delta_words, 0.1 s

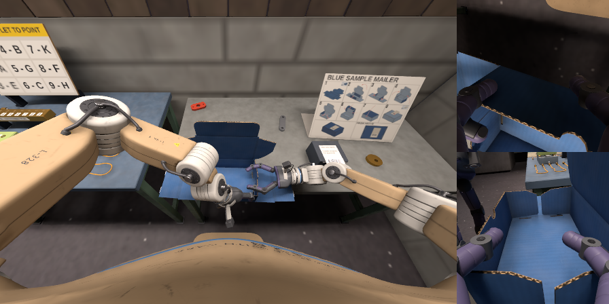R 82 529 257, -99 12 2, 3 13 99, 59, tips 0 -38 146, 0 38 146. L 37 564 174, 36 93 13, -92 37 -14, 73, tips 0 45 146, 0 -44 147. Base. Head 0 54. Camera 1412, 0 81 58, 100 0 0

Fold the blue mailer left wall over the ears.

R down 7 near 2 tipaway 5 open 1t500500500i500500500 L right 0 tipaway 0 close 1t500500500i500500500 B500500500
